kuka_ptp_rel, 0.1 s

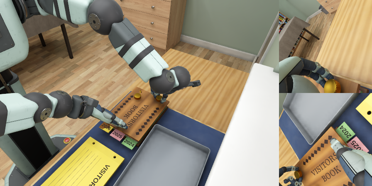R joints 93 8 58 106 7 28 79, 435 178 145, 19 98 -3, 33 -9 -94, 25, tips 47 87 62, 22 121 81, 4 129 86, -15 121 82. L joints 95 1 2 49 65 -68 92, 492 338 70, -1 0 -100, 86 -50 -1, 23, tips 13 -23 104, 21 -59 106, 4 -58 105, -9 -36 48. Torso joints 731. Base. Camera 717 -154 595, -40 61 -68, 84 55 1

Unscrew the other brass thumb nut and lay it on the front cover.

R: PTP_REL {A1 0.08, A2 0.03, A3 0.06, A4 0.05, A5 0.10, A6 -0.03, A7 0.08}
R: GRIP(28.3)
L: PTP_REL {A1 3.76, A2 0.96, A3 2.29, A4 9.02, A5 -2.41, A6 10.61, A7 -3.38}
L: GRIP(24.1)
L: SET_middle({middle_x -0.1, middle_y -1.3, middle_z 0.2})
